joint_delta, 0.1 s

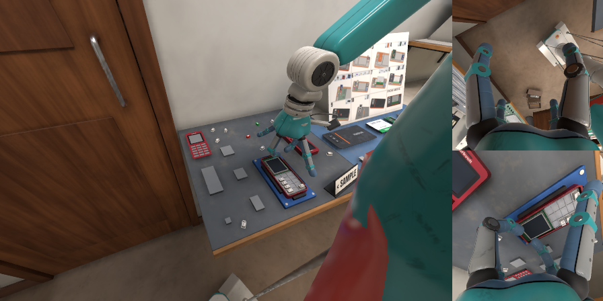R joints 39 85 -87 123 60 -47 -20, 254 -392 852, -1 7 -100, 21 98 7, 20, tips 0 -17 111, 93 0 111, 0 17 111, -93 0 112. L joints 85 54 -58 99 -81 104 -25, 452 199 1199, 0 0 -100, 0 -100 0, 126, tips 0 73 123, 73 0 123, 0 -73 123, -73 0 123. Torso joints 564. Base. Head -45 43. Camera 134 -59 1163, 52 -52 -68, -71 -71 0

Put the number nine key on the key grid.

R501488528460519488723499t500500500i503500497m500500500r497500497 L499500500501499499500500 T501 B500500500
